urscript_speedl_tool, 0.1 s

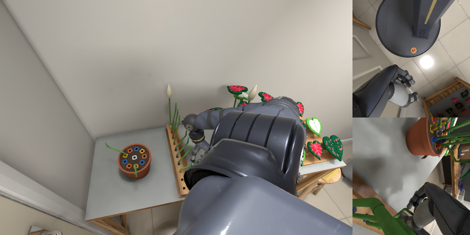R 108 734 358, -24 78 -57, 91 39 15, 9, tips 15 13 124, 19 41 115, 5 34 96, -9 33 67, -20 34 63. L -51 1042 -416, 22 59 -78, 9 -80 -59, 21, tips 15 -29 124, 21 -64 125, 4 -65 125, -12 -65 122, -28 -67 109. Base. Head -56 49. Camera 1636, 0 75 66, 100 0 0

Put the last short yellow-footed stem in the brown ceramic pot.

speedl(in_tool([-0.001, 0.007, 0.006, 0.00, 0.00, 0.00]), a=5) # right
rq_move(231) # right
set_thumb([0.000, 0.000, 0.000]) # right
set_index([0.000, 0.000, 0.000]) # right
set_middle([0.000, 0.000, 0.000]) # right
set_ring([0.000, 0.000, 0.000]) # right
set_little([0.000, 0.000, 0.000]) # right
speedl(in_tool([0.000, 0.000, 0.000, 0.00, 0.00, 0.00]), a=5) # left
rq_move(199) # left
set_thumb([0.000, 0.000, 0.000]) # left
set_index([0.000, 0.000, 0.000]) # left
set_middle([0.000, 0.000, 0.000]) # left
set_ring([0.000, 0.000, 0.000]) # left
set_little([0.000, 0.000, 0.000]) # left
set_base([0.000, 0.000, 0.00])
set_head([0.00, 0.00])
